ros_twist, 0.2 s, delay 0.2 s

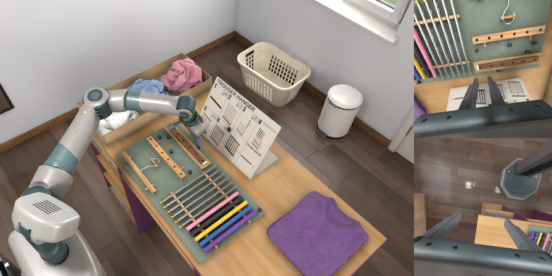R 332 -506 312, 0 0 -100, 0 100 0, 128. L 731 254 182, 21 0 -98, 0 100 0, 28. Base. Camera 143 -552 1442, 39 49 -78, 79 -62 0

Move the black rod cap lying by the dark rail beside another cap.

right_twist: {linear: {x: 0.000, y: 0.002, z: 0.001}, angular: {x: 0.00, y: 0.00, z: 0.00}}
right_gripper: {position: 0.128}
left_twist: {linear: {x: 0.087, y: 0.119, z: -0.174}, angular: {x: -0.01, y: -0.19, z: 0.01}}
left_gripper: {position: 0.028}
cmd_vel: {linear: {x: 0.000, y: 0.000}, angular: {z: 0.00}}
